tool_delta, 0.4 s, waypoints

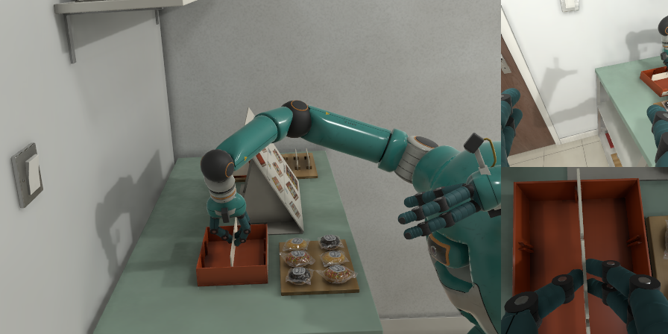R -79 605 1363, 7 91 40, 100 -6 -4, 0, tips 0 -8 145, 12 7 146, -12 7 146. L 223 357 861, -91 35 20, 26 14 96, 126, tips 0 75 145, 12 -74 147, -12 -74 147. Base. Camera 671, -2 30 95, 100 6 0

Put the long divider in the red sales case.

R499500503t500513493i500490495m500490496 L500500500 B500500500
